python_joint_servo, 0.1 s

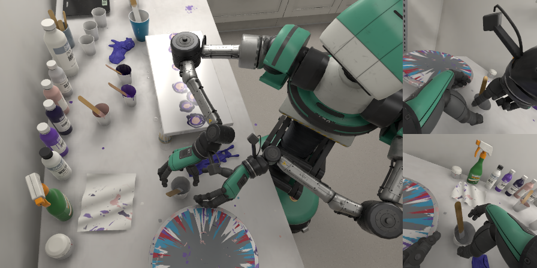R joints 89 68 -77 124 45 -94 117, 538 -277 86, 22 15 -96, 53 -85 -1, 76, tips 15 1 124, 23 92 125, 6 92 125, -10 41 65, -21 39 60. L joints 80 10 -90 106 -5 -69 146, 513 -214 109, 35 -81 -48, -93 -33 -14, 83, tips 15 2 124, 21 -96 125, 5 -96 125, -7 -97 122, -24 -96 106. Torso joints 148. Camera 803 -99 901, -47 -23 -85, -54 84 7
right.servo_j([1.548, 1.179, -1.338, 2.162, 0.785, -1.635, 2.038])
right.gripper.move(0.076)
right.move_thumb(0.015, 0.001, 0.124)
right.move_index(0.023, 0.092, 0.125)
right.move_middle(0.006, 0.092, 0.125)
right.move_ring(-0.010, 0.041, 0.065)
right.move_little(-0.021, 0.039, 0.060)
left.servo_j([1.393, 0.181, -1.564, 1.851, -0.089, -1.206, 2.540])
left.gripper.move(0.083)
left.move_thumb(0.015, 0.002, 0.124)
left.move_index(0.021, -0.096, 0.125)
left.move_middle(0.005, -0.096, 0.125)
left.move_ring(-0.007, -0.097, 0.122)
left.move_little(-0.024, -0.096, 0.106)
torso.move(0.148)

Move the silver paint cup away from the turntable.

right.servo_j([1.512, 1.174, -1.359, 2.155, 0.741, -1.614, 2.062])
right.move_index(0.023, 0.093, 0.125)
right.move_middle(0.006, 0.093, 0.125)
right.move_ring(-0.010, 0.041, 0.066)
left.servo_j([1.378, 0.202, -1.560, 1.873, -0.081, -1.203, 2.551])
left.move_thumb(0.015, 0.002, 0.125)
left.move_index(0.021, -0.096, 0.126)
left.move_middle(0.004, -0.096, 0.125)
left.move_ring(-0.007, -0.096, 0.121)
left.move_little(-0.033, -0.095, 0.106)
